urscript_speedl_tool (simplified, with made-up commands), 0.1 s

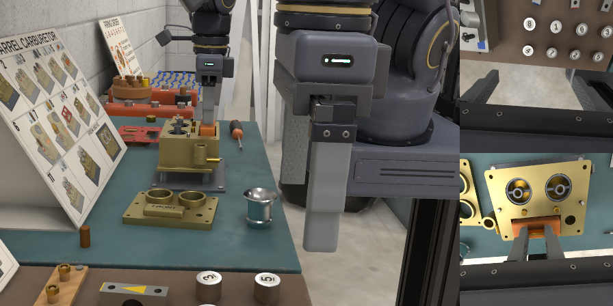R -32 223 957, 0 100 0, -2 0 100, 23. L 62 139 351, 0 100 0, -3 0 100, 110. Base. Camera 1128, 1 30 96, 100 -5 0

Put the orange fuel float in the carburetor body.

right: speedl(in_tool([0.006, -0.009, 0.057, 0.00, 0.00, 0.00]), a=5)
right: rq_move(214)
left: speedl(in_tool([0.000, 0.000, 0.000, 0.00, 0.00, 0.00]), a=5)
left: rq_move(0)
set_base([0.000, 0.000, 0.00])
